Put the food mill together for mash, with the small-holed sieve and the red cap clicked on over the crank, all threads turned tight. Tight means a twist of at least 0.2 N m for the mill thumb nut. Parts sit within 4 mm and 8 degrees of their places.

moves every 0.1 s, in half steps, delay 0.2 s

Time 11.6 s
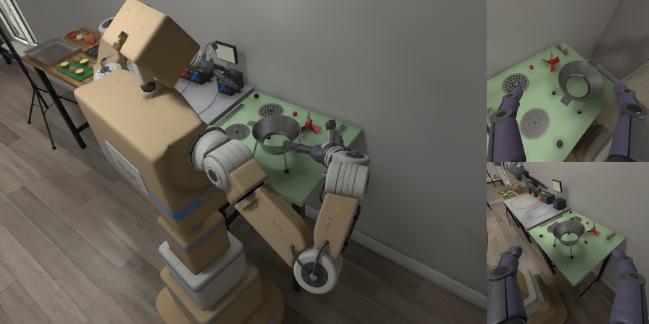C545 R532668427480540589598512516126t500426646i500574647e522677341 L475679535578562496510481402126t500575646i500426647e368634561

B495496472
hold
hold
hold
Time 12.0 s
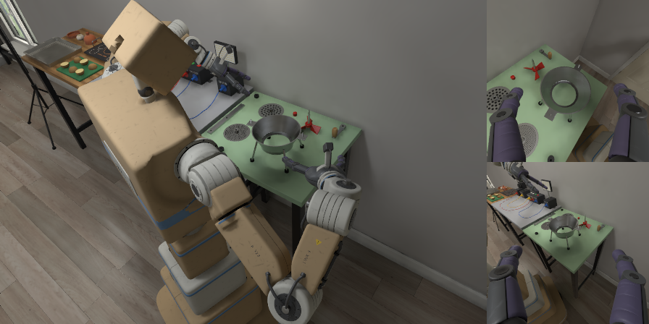C545 R530668411490540591599512505126t500426646i500574647e508677324 L486679525577562487498481402126t500575646i500426647e384634563

hold
hold
hold
R498504499e502506501 L498504499e503520502
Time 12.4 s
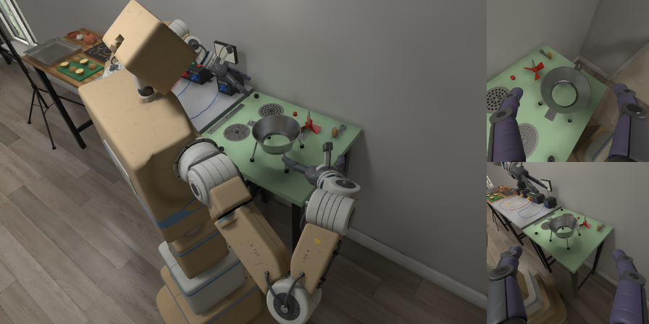C545 R530668412490541591599512505126t500426646i500574647e507677324 L486679526577562487499481402126t500575646i500426647e385634563

R497518501e502520501 L497520501e507548504
R497536501e500536500 L497538501e508570502
R497548501e497548501 L497550501e508582502
R497550498e497548501 L498550499e508580502
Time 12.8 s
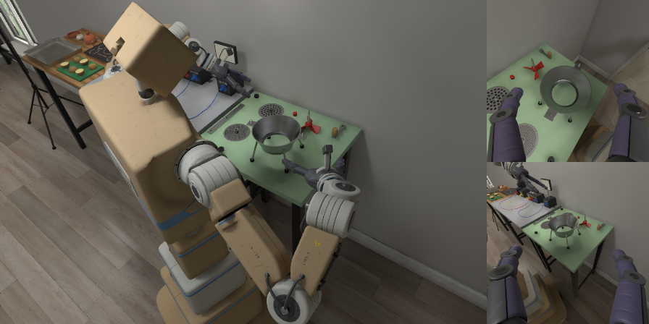C545 R530671412490541591599512505126t500426646i500574647e507679324 L486682526577562487499481402126t500575646i500426647e385638563

R497544498e500542500 L498542499e507570500
R497542498e500542500 L496542500e507566500
R497538501e503540499 L496538500e507562500
R497536501e504540500 L498536499e512564500
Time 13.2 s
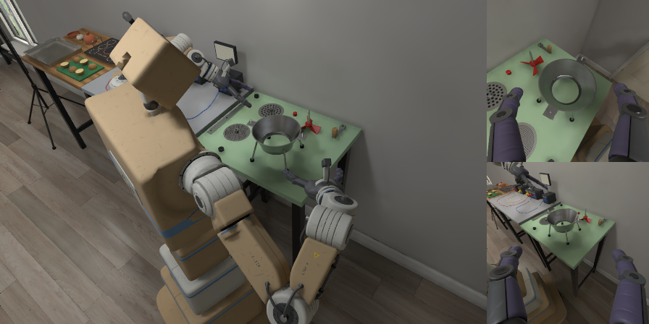C545 R530682412490541591599512505126t500426646i500574647e506689324 L486692526577562487498481402126t500575646i500426647e387654564

R498526499e508532498 L498526499e514558499
R497508498 Le512538500
hold
hold
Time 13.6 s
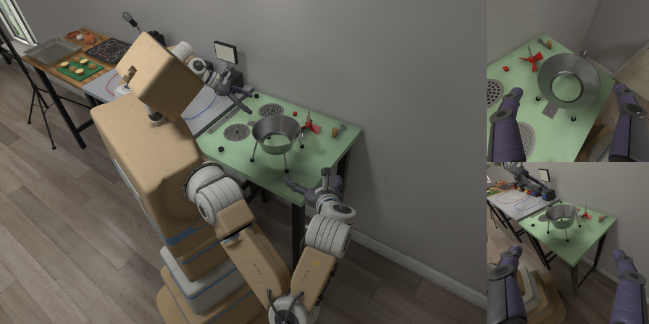C545 R530688412490541591599512505126t500426646i500574647e507697324 L486699526577562487498481402126t500575646i500426647e388667564

hold
hold
E503499
E521490
E550477
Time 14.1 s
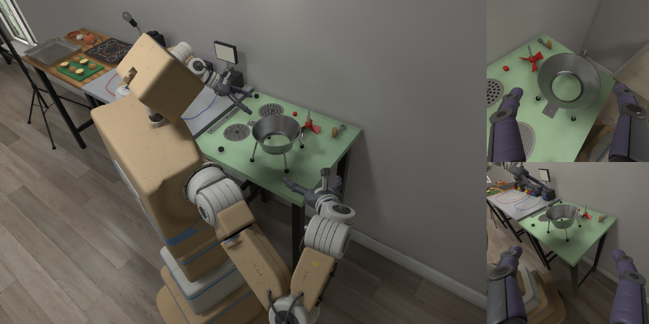C545 R529688412490541591599512505126t500426646i500574647e507697324 L486699526577562487499481402126t500575646i500426647e389669564

E576465
E585461
E570468
hold
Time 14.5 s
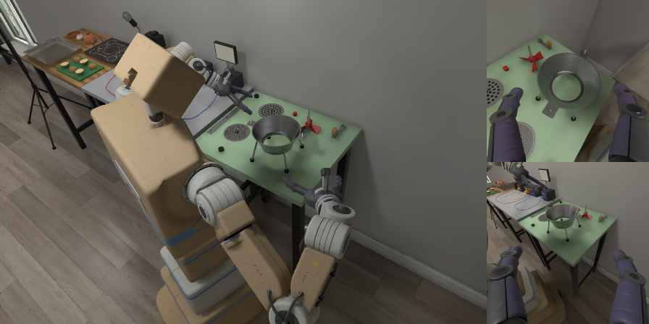C545 R529688412490541591599512505126t500426646i500574647e507697324 L486699526577562487499481402126t500575646i500426647e389669564

hold
hold
hold
hold
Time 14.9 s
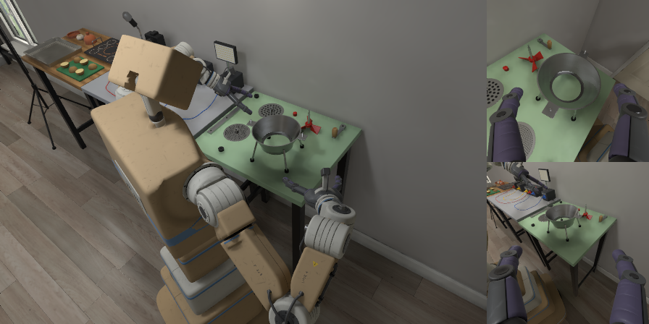C545 R529688412490541591599512505126t500426646i500574647e507697324 L486699526577562487499481402126t500575646i500426647e389669564

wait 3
L496498501497498500500
L497498502494494502500
L495500504488490504500
L495502506482484506500
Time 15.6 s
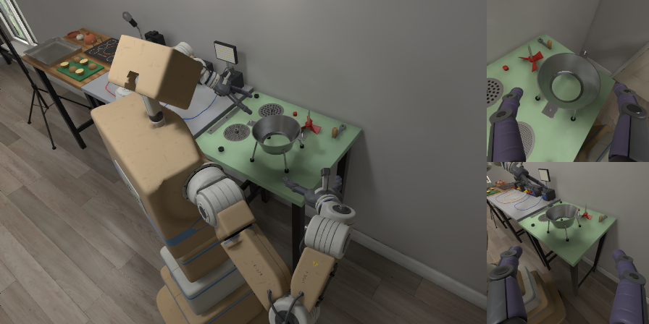C545 R529688412490541591599512505126t500426646i500574647e507697324 L486699526577562487500480402126t500575646i500426647e389669564

L491502509476480505500
L491502511472476505500
L489504513467472509500
L489504515461466511500
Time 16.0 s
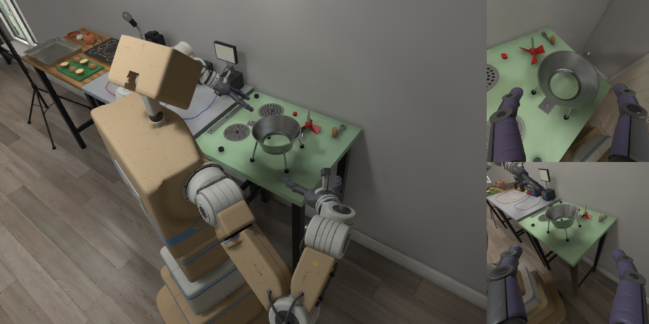C545 R530688412490541591599512505126t500426646i500574647e507697324 L485700527577563487512467406126t500575646i500426647e388669564

L487504517457462512500
L486506518454458511500
L482506520449454512500
L482506520445450513500
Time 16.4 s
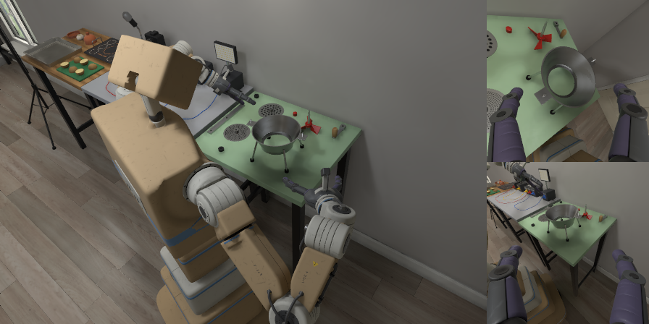C545 R529688412490541591599512505126t500426646i500574647e507697324 L483701531575565488536444425126t500575646i500426647e386669564

L482506523442446515500
L482506523438442517500
L480508524436438517500
L478508524433434516500
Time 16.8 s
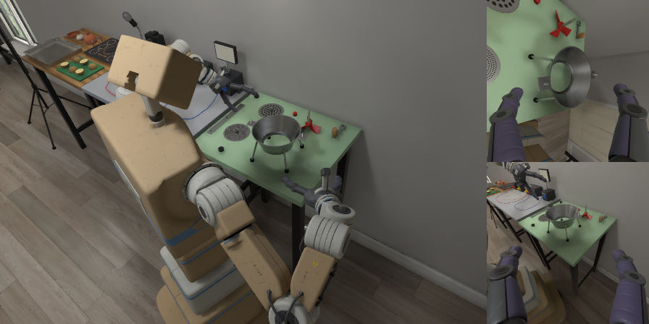C545 R529688412490541591599512505126t500426646i500574647e507697324 L480703535573568488563428471126t500575646i500426647e381669563

L476506525430430516500e473492497
L474506526430430516500
L474506526428426517500
L473506524427424518500
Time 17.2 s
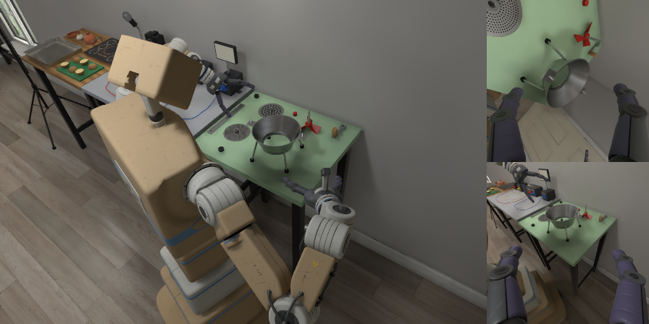C545 R529688412490541591599512505126t500426646i500574647e507697324 L476705540570570489570435529126t500575646i500426647e377668563

L472506525425420519500
L472506525427420518500
L472504525427420515500
L472504523427418515500
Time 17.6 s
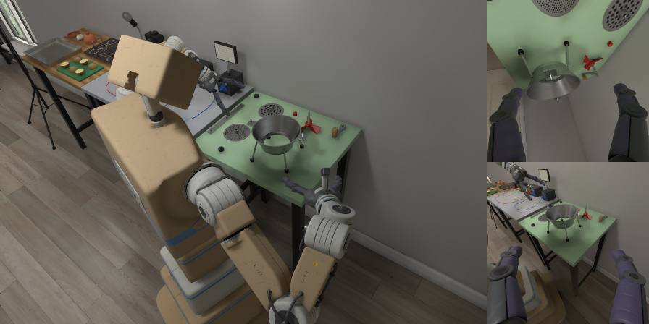C545 R529688412490541591599512505126t500426646i500574647e507697324 L470707546567573489536481591126t500575646i500426647e372667562

L470504524427416518500
L469502522428418517500
L469500522428416517500
L471500521430418516500
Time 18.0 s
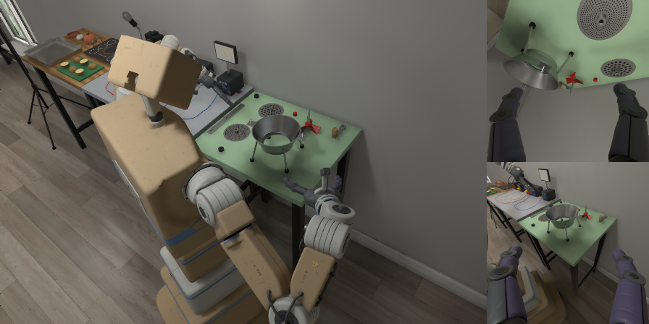C545 R529688412490541591599512505126t500426646i500574647e507697324 L464708551565576489478532592126t500575646i500426647e367666561

L471502521432420515500
L470500519435420515500
L471498518436424514500
L471498518439424514500
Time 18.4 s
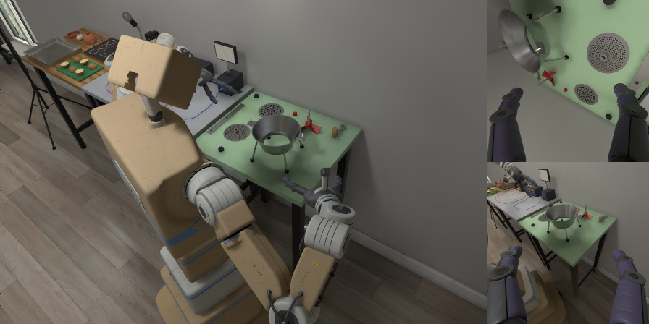C545 R529688412490541591599512505126t500426646i500574647e507697324 L458709556563577488433562541126t500575646i500426647e362665559

L473498514443430514500
L475498513445432513500
L475498513447436511500
L475496513451438511500
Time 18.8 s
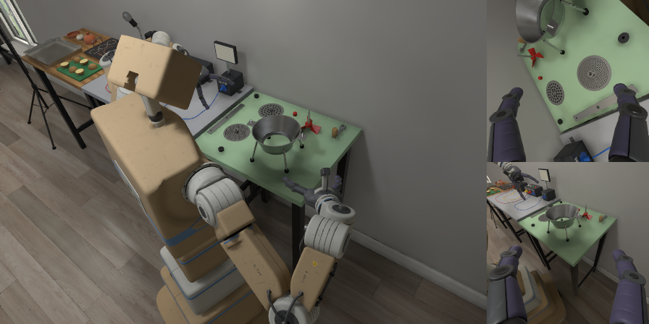C545 R529688412490541591599512505126t500426646i500574647e507697324 L453709559561578488422557474126t500575646i500426647e358663557

L478496511455442510500
L480496510460448509500
L481496508463454510500
L483496507466458507500
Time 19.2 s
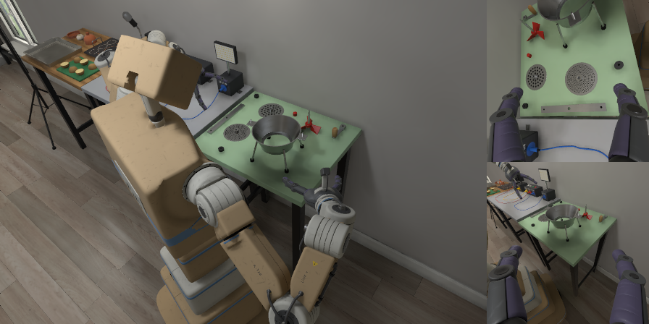C545 R529688412490541591599512505126t500426646i500574647e507697324 L448709562561578487441534427126t500575646i500426647e355661555

L485498506470462507500
L486498505475468506500
L488496504479474505500
L491496501485478503500
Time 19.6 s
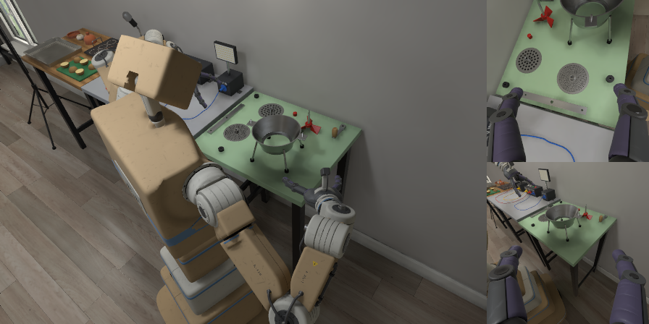C545 R529688412490541591599512505126t500426646i500574647e507697324 L445709564561578487464512407126t500575646i500426647e352660554

L493496500490484503500
L494496499494492502500
L497496500496496501500
hold
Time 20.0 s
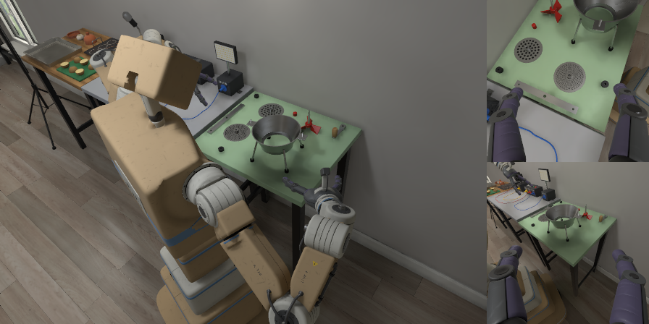C545 R529688412490541591599512505126t500426646i500574647e507697324 L444709565560579487478501403126t500575646i500426647e351659553

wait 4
L498496497
hold
L498496497
hold
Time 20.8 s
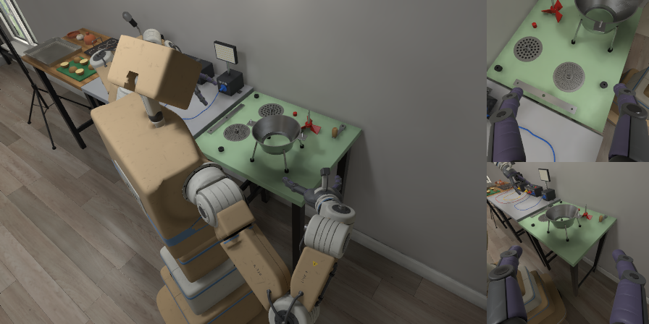C545 R529688412490541591599512505126t500426646i500574647e507697324 L443708565560579486479500402126t500575646i500426647e351659553

hold
L500504500t500493500i500507500
L503512498t500488500i500512500
L509524496t500488500i500512500
L515536494t500491500i500511500
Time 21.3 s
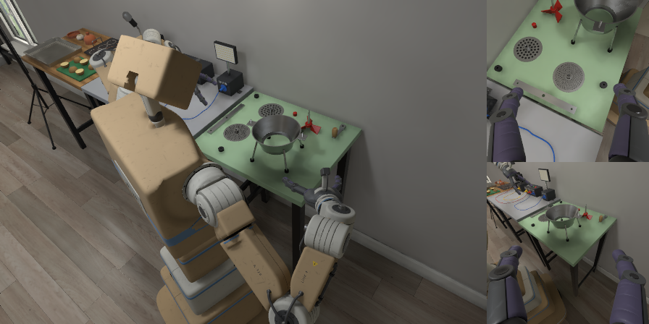C545 R529688412490541591599512505126t500426646i500574647e507697324 L443709564560579487479500402126t500573646i500427647e351659553

L523548494t500493500i500511500
L527556493t500495500i500511500
L529562492t500495500i500511500
L530562491t500494500i500511500
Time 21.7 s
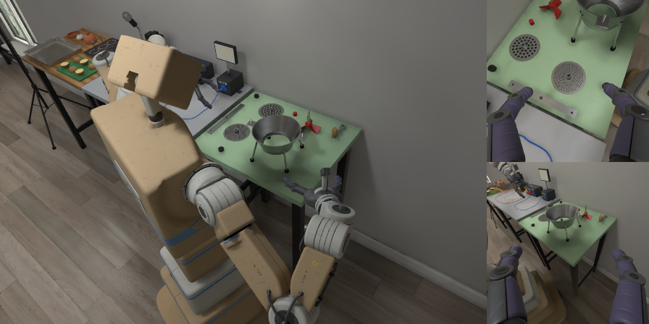C545 R529688412490541591599512505126t500426646i500574647e507697324 L447716564560579486479500402100t500559646i500443647e353662555

L530562491t500493500i500511500e531526515
L530562491t500492500i500511500e531524512
R499498498 L530560491t500492500i500512500
L527560493t500492500i500510500
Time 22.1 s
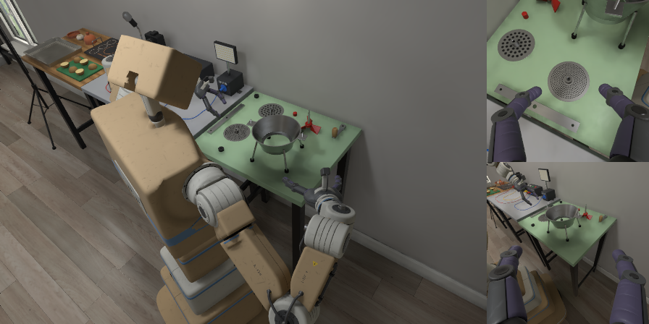C545 R529688412490541591599512505126t500426646i500574647e507697324 L453730562560579486478499402080t500552646i500456647e359667557

L523554494t500492500i500505500
L515550494t500493500i500504500
L511540495t500493500i500501500
L506532498t500493499i500514497
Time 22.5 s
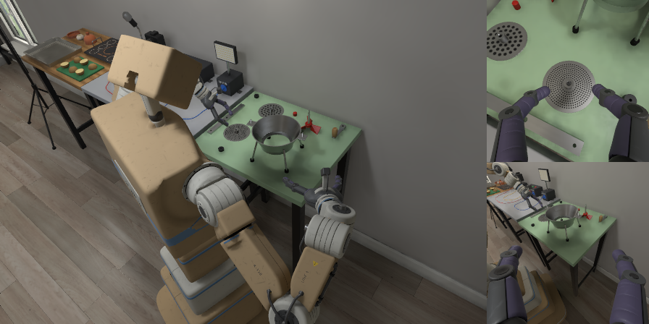C545 R530688412490541591599512505126t500426646i500574647e507697324 L460743561560579486478499402059t500542646i500467647e365673559

L503520498t500496500i500501500
L499512498t500495499i500506499
L500504497t500497500i500494501
Lt500498500
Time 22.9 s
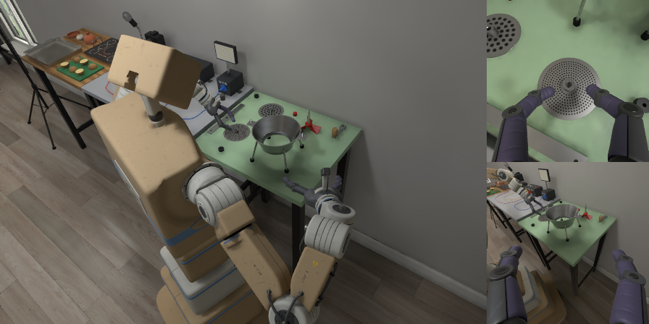C545 R529688412490541591599512505126t500426646i500574647e507697324 L461750561560579486479500402043t500534646i500475646e368677559

hold
Li500498500
Lt500495500i500505500
L499502498i500505500
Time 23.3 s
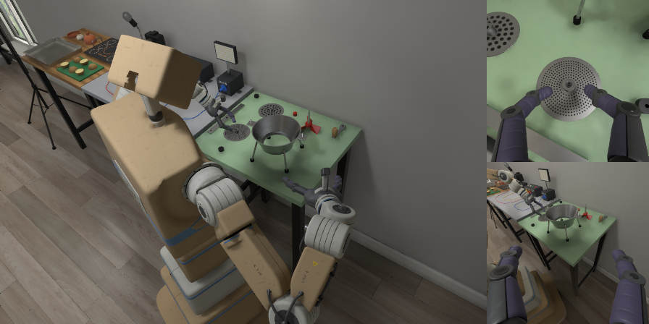C545 R529688412490541591599512505126t500426646i500574647e507697324 L462751560560579486479500402045t500531646i500470647e368677559

L503508498t500495500i500505500
L508514497t500495500i500505500
L510520497t500495500i500505500
L509522496t500495500i500505500
